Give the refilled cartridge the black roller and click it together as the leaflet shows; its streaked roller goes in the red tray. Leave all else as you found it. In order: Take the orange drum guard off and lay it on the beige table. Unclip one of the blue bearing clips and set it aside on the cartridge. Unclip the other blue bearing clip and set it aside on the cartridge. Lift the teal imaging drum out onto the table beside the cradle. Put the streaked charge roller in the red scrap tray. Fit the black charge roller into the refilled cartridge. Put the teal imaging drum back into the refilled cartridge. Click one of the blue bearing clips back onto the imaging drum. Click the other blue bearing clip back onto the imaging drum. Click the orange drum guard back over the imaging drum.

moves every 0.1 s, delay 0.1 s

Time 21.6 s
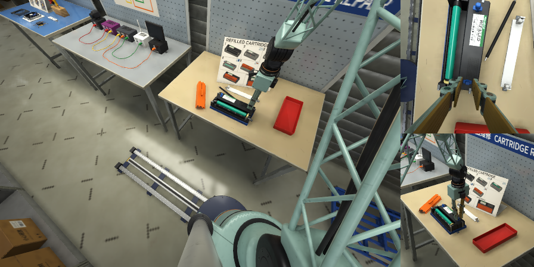C561 R581659397500600501554499584030e569476332

R458495501503500497500
R451500501504500497500
R450502502504500498500
R459507501503500499500
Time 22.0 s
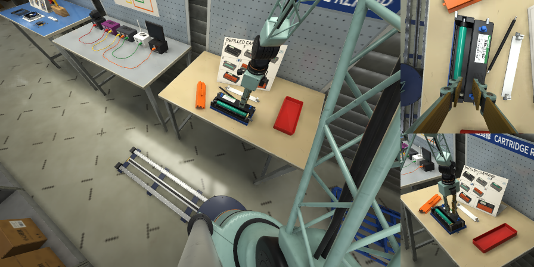C561 R566658398504600505554494584030e558473331

R471515501502500499500
R484521500
R493521500501500501500
R499517500
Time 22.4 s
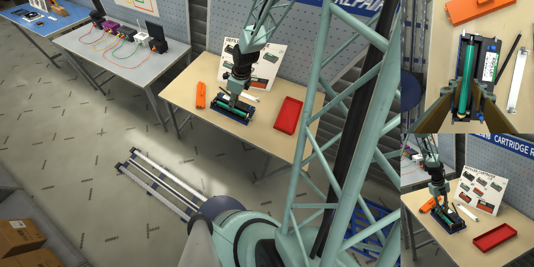C561 R552663398507599508554490584030e548476333

R500513500
R501508500
hold
hold
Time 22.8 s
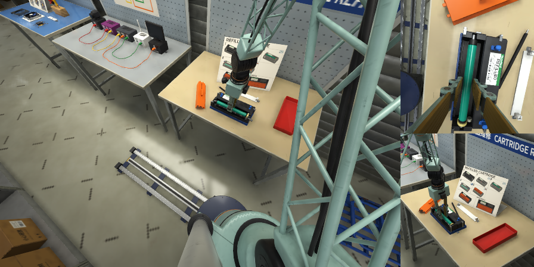C561 R552669398506599509554490584030e548480337

hold
R500500500500500500470
hold
hold
hold
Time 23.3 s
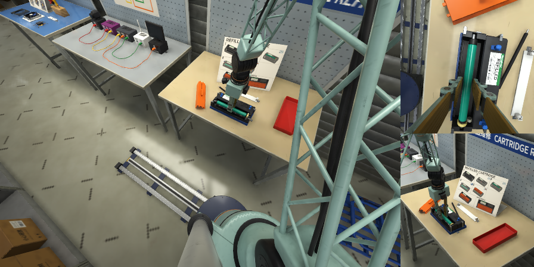C561 R552669398506599509554490584030e548480337

hold
hold
hold
hold
R500491500
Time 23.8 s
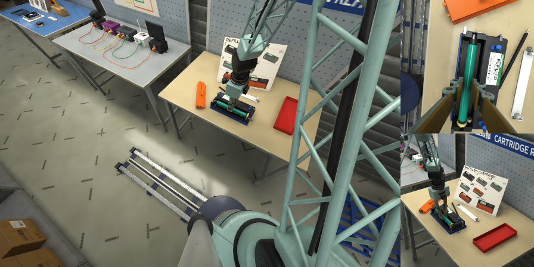C561 R552669398506599509554490584023e548480337

R500482500
R502471499500501500500
R508469499500503500500
R522475496499509500500
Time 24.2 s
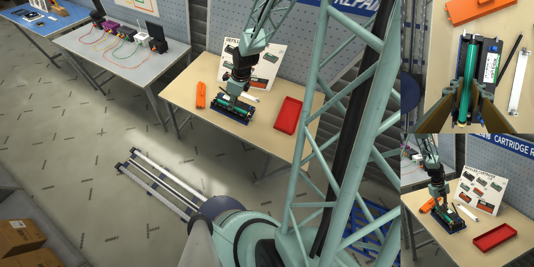C561 R552662398506599509554489583023e548475332

R537486493499515500500
R552495491499521500500
R562498488500526499500
R566500488500528499500
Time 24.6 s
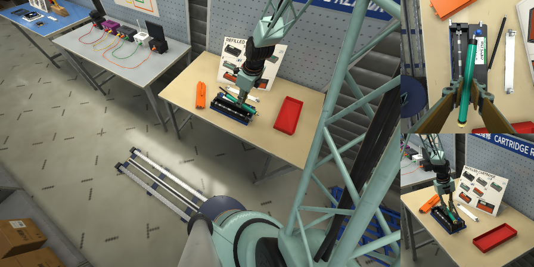C561 R567655395507600507570490570023e557470327

R565501487499527498500
R560503488499525498500
R552508490499521498500
R538520493499515497500
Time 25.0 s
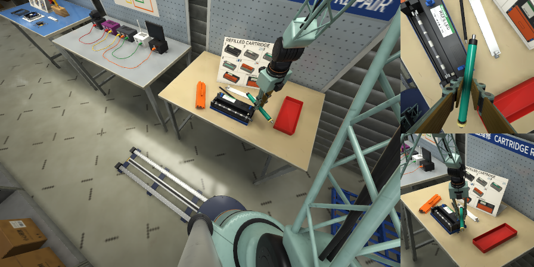C561 R594655390508600504592491537023e574471325

R524533496499510497500
R511540498500505497500
R503537499
R499529500
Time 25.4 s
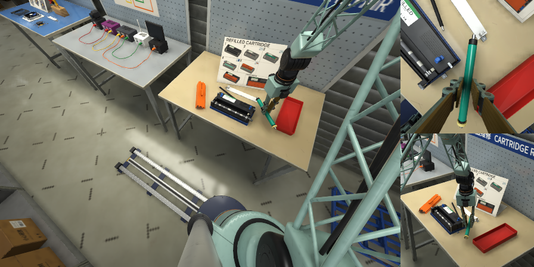C561 R606667387509600501597491522023e582479332

R499522500
R499515499
R500510500
R500505500
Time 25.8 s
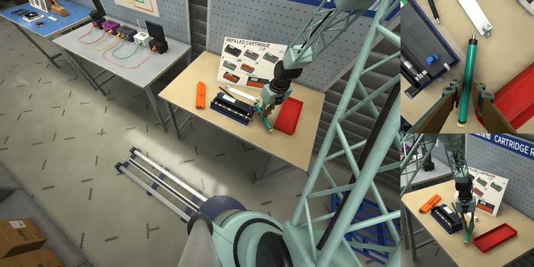C561 R606678387511599502597489522023e583486338

hold
hold
hold
R500500500500500500510
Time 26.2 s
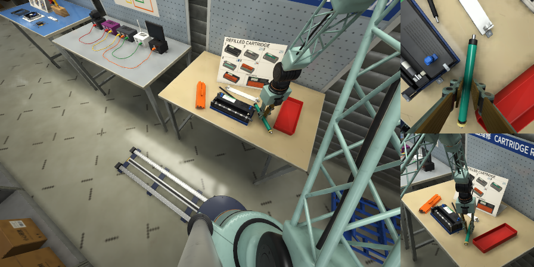C561 R606679387511599501597489522023e584487339

R500500500500500500509
hold
hold
R500499500
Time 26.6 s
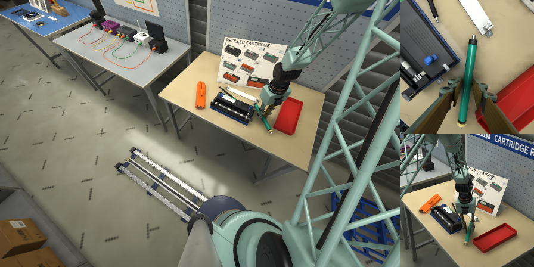C561 R606679387511599501597489522032e584487339

R500492500
R500482500
R500469500
R498462500
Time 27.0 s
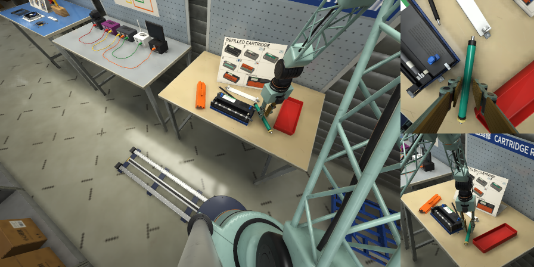C561 R606673387511599502597489522032e583485337

R492463501500497500500
R483471503500493500500
R468483506499487500500
R454493510500481500500
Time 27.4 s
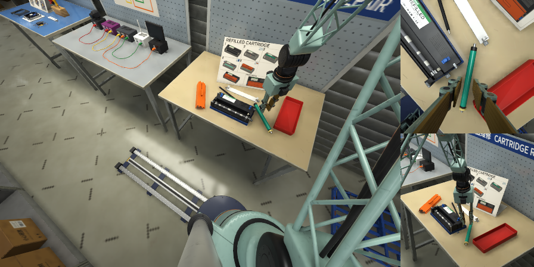C561 R601659388511599503595489529032e578474328

R443499512500477499500
R439500512500475499500
R437501511501474500500
R440501511501475501500
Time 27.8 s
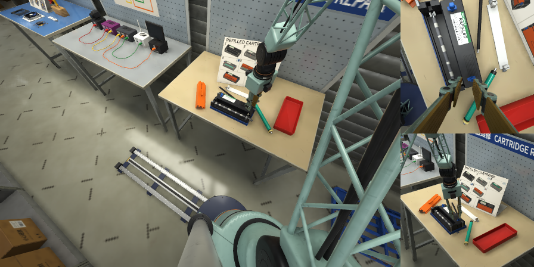C561 R573658394511599508576486563032e559472329

R447503510501478501500
R455507508500481501500
R469513505500487502500
R481518503501492502500
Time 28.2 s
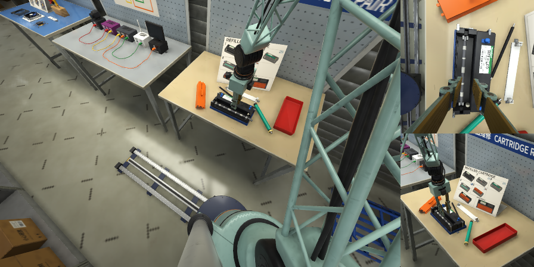C561 R555660397510599511557485581032e549473330

R492517502
R498512500
R501505499500500502500
R501502499
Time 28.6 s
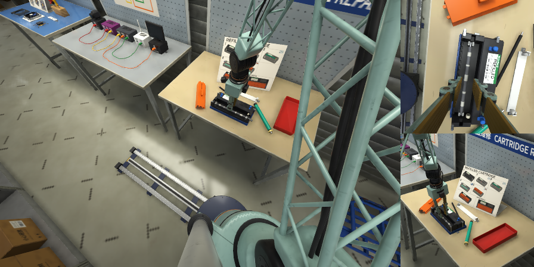C561 R552666398509599512553486583032e546477334

hold
hold
R500506500500500500488
R499511500
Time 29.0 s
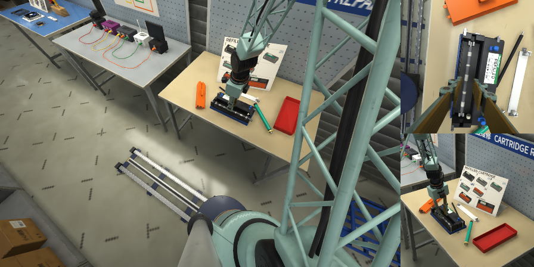C561 R552667398508599511553486584031e547478335

R499514501
R500513500
R500511500
R500509500
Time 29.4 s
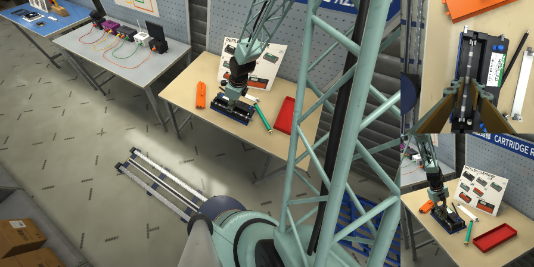C561 R552672398508599511553486584020e547481338

R500504500
hold
hold
hold
R500500500501500500480
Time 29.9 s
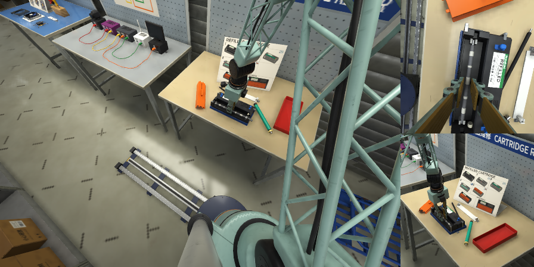C561 R552674398508599511553486584020e547482340

hold
hold
hold
hold
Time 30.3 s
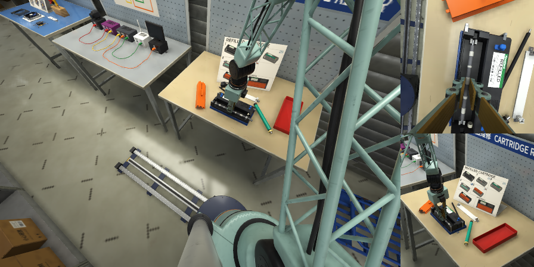C561 R552674398508599512553485583012e547482339

hold
hold
hold
R500492500
R500482500
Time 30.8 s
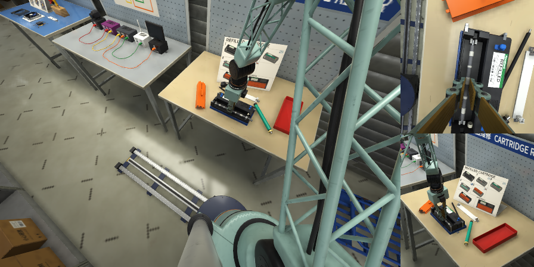C561 R552674398508599512553486583011e547482339

R500471500
R502468500499501500500
R511471499499504501500
R522478499499510501500
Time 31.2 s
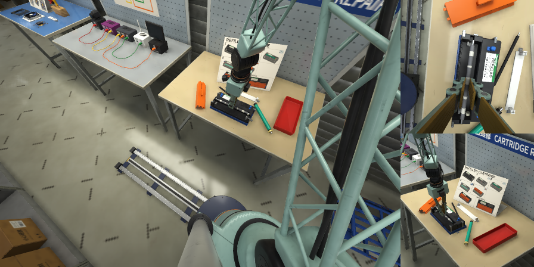C561 R553661398508599512554485583011e547475332

R540487498499518502500
R555494497499524502500
R564498497499527503500
R566500496499529502500
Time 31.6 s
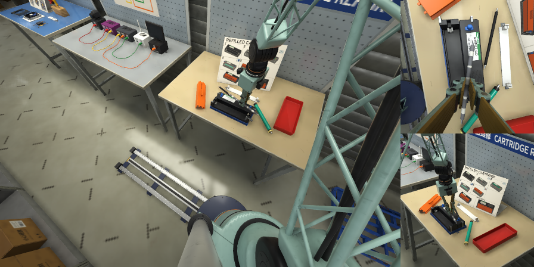C561 R575656397506599508579490560011e562472328

R567500496499530501500
R568500496499530500500
R567500496499529501500
R567501496499529501500
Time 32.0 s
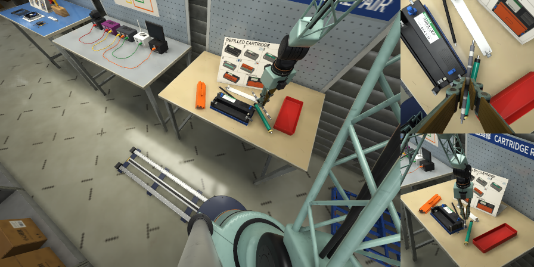C561 R600656395505600505597494525011e577473328

R568500496499530500500
R567500497500530500500
R566501497500529500500
R564502496499528501500
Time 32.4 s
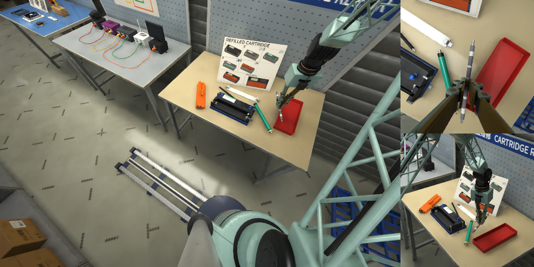C561 R628656393502600502598498481011e595478326

R557507497499524500500
R546515498500520500500
R530522499500513499500
R516524499500507498500
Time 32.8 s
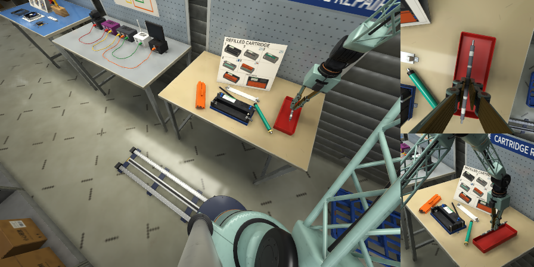C561 R651661392498600500586501449011e612485326

R505520500
R501513500
R499505500501500499500
hold
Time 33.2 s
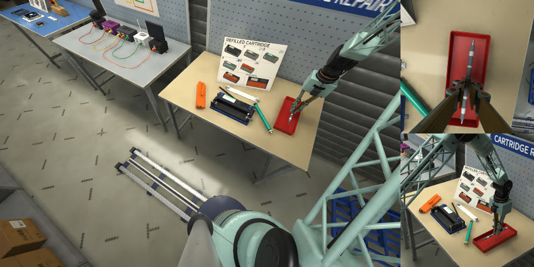C561 R654668392500600500584500446011e616491329

hold
hold
R500510500
R500519500
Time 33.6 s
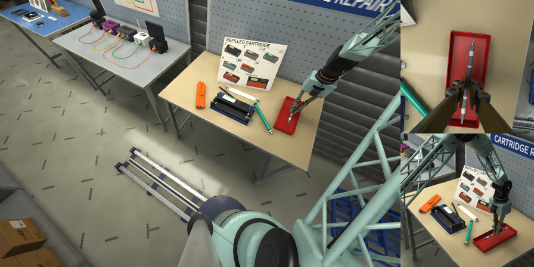C561 R653668392500600500584500446011e616491329

R500524500
R499520500
R500515500
R500511500
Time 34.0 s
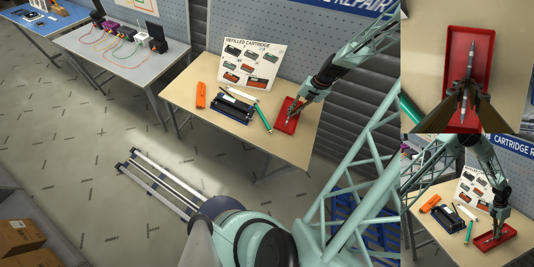C561 R653678392500600500584500446011e618497333

R500504500
hold
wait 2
R500501500500500500510
hold
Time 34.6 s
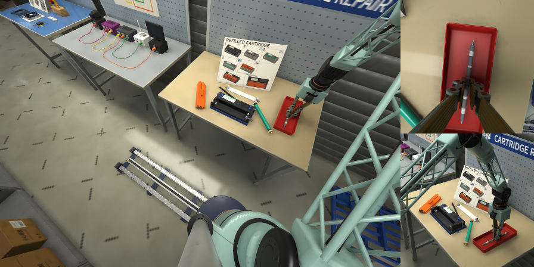C561 R653679392500600500584500446011e618498333

hold
hold
R500498500
R500491500
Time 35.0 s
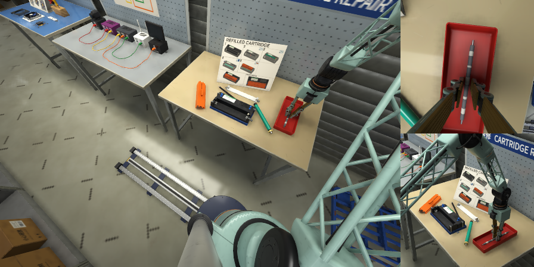C561 R653679392500600500584500446021e618498333

R500481500
R498468501500499500500
R493460503499497500500
R482463509499493500500
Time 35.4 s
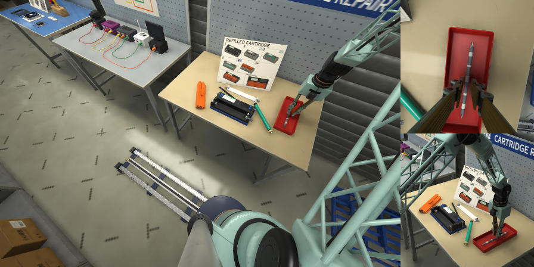C561 R653672392500600501584500446021e616493330

R470472516499489500500
R456486523499484500500
R446495527499480500500
R441500530500478500500
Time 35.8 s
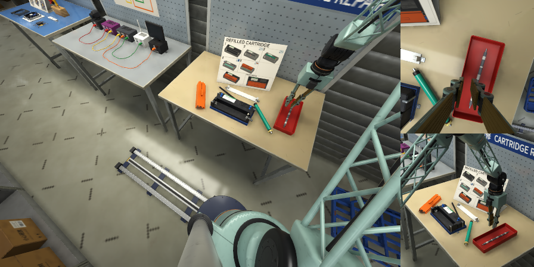C561 R641659398501600500592499460021e605485329

R440500530500478501500
R440500530500478501500
R441501530500478502500
R440501530500478502500
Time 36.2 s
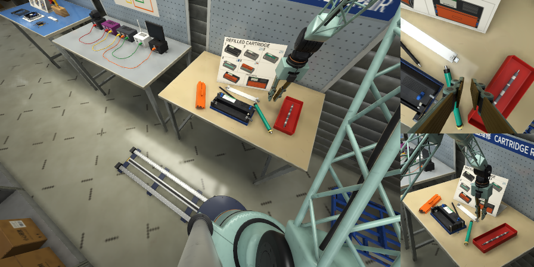C561 R616659411502600500600498492021e589486337

R441500530501478502500
R440501530501478501500
R441500530501478501500
R442501530501479502500
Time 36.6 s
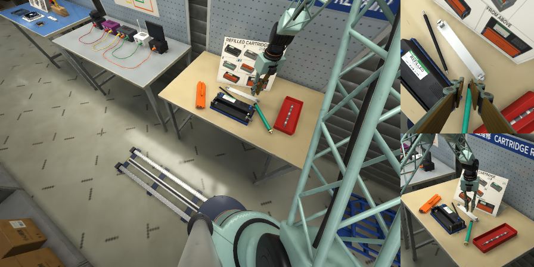C561 R590659424502600499597499525021e573490344

R445501528501480502500
R451504525501481502500
R458508521501484502500
R469516516501489502500
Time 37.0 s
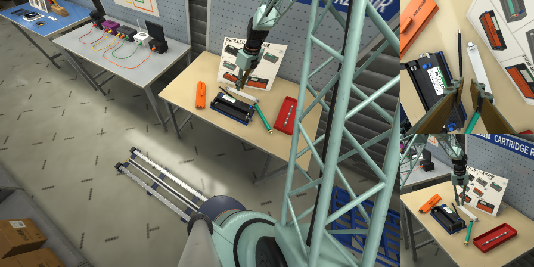C561 R567660436502600499585499553021e560495350

R479523511501492501500
R490524505
R497522502
R501515500
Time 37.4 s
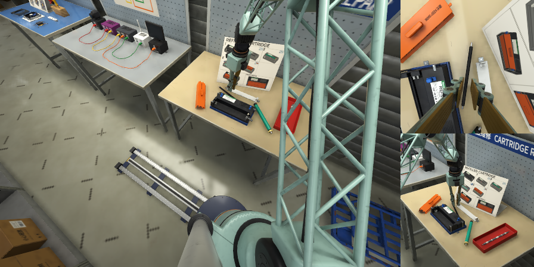C561 R557668441501600499577500564021e553503356

R501509500
R501503500501500501500
R501501500
hold
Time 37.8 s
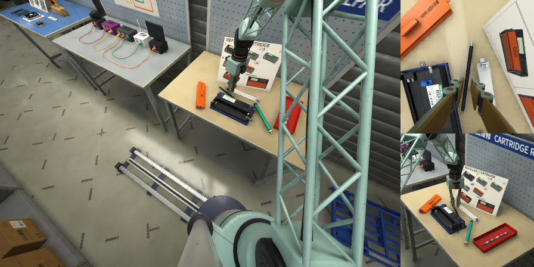C561 R557672441500600500577500564021e554505357

hold
R498505500
R497511501
R497516501
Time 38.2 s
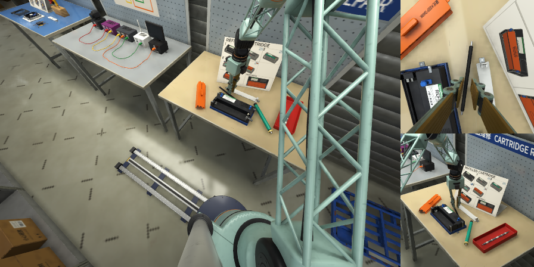C561 R556674441500600500577500564021e554507358

R499516500
R500512500
R500508500
R500503500
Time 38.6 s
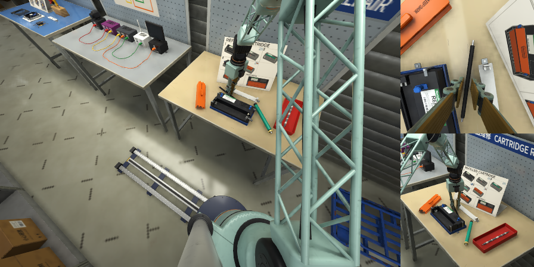C561 R556680441500600500577500564021e554510360

hold
hold
hold
R500500500500499500479
hold
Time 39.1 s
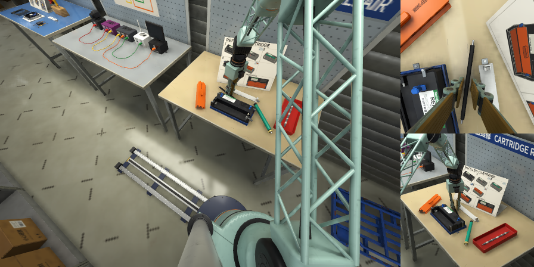C561 R556680442500600500577500564021e554510360

hold
hold
hold
hold
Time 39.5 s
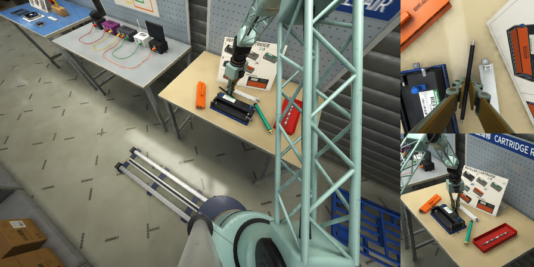C561 R556680442500600500577500564011e554510360

hold
hold
R500491500
R500481500
R500466500
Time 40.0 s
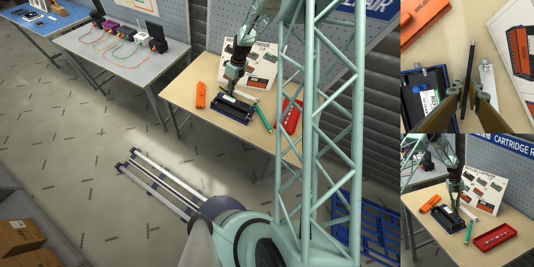C561 R556678441500600500577500564011e554509359

R500459499
R499457491500499499500
R499464482501497499500
R497477467501493498500
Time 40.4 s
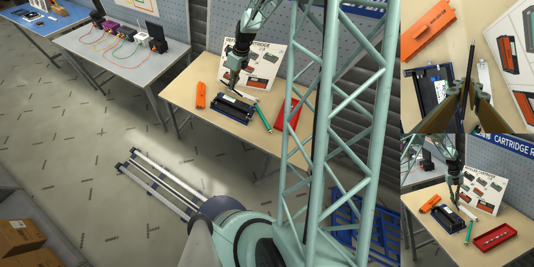C561 R556661439501600502576498565011e553498352

R496487455501490497500
R495495448502489497500
R495498447502490497500
R495500449501490497500
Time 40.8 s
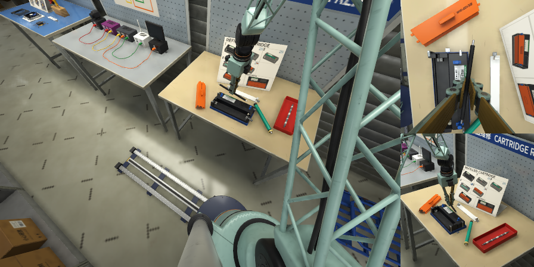C561 R554656420504600508565491575011e551483340

R496501453500491497500
R497506461500492497500
R497513471500494498500
R498518483499497499500
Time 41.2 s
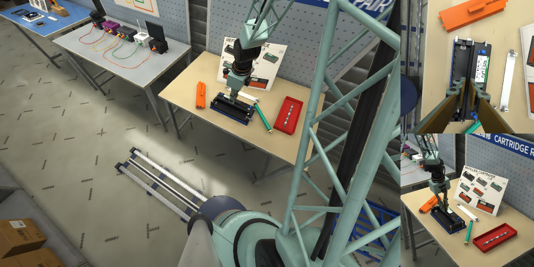C561 R552659400507599513554485583011e547473330

R500518492
R500514498
R500508500
R500503500
